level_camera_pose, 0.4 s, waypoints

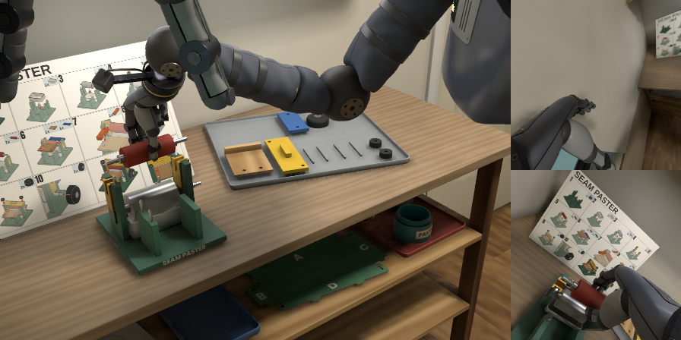R -205 455 913, 0 100 0, -57 0 82, 30, tips 15 25 124, 23 70 125, 6 70 125, -10 43 56, -22 42 51. L -83 105 286, 0 100 0, 99 0 -12, 96, tips 15 12 123, 21 -106 124, 4 -106 125, -13 -107 122, -28 -104 102. Base. Camera 619, -2 48 88, 100 4 0
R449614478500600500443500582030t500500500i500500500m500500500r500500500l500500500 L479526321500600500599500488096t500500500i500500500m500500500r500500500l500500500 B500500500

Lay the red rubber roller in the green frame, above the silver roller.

R448619478500600500444500583015t502525492i498487497m499487496r500499501 L480526322
